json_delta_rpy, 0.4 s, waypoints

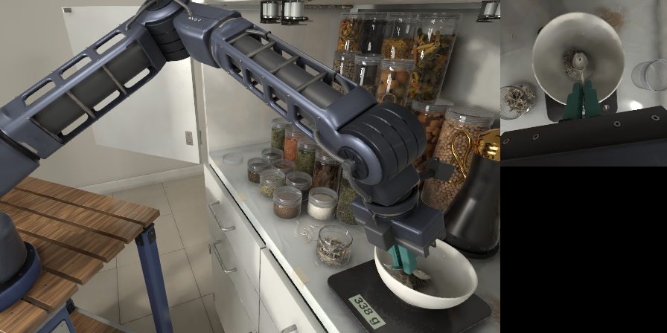R 914 122 102, 34 19 -92, 78 -61 16, 6. Camera 818 -293 453, -33 83 -46, 93 37 0

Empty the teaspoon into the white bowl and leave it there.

{"arm": {"position": {"x": 1.9, "y": 0.7, "z": -12.0}, "rotation": {"roll": 6.9, "pitch": 5.9, "yaw": -6.4}, "grip": 0.00}}
